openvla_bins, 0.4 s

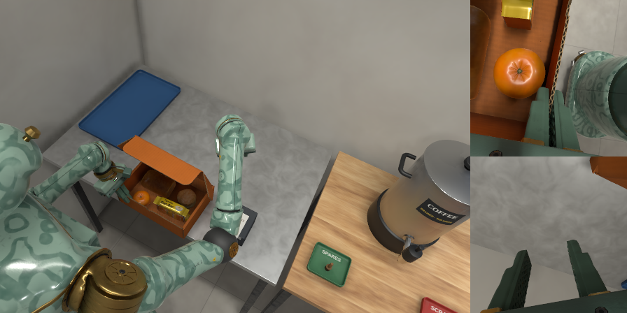R 7 -8 1059, 6 25 97, -99 13 3, 40. L -371 143 1170, 29 71 65, -49 69 -54, 3. Base. Camera 1144, 11 -57 -81

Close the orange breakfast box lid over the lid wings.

128 128 128 128 128 128 93 127 114 137 128 127 127 8 128 128 128
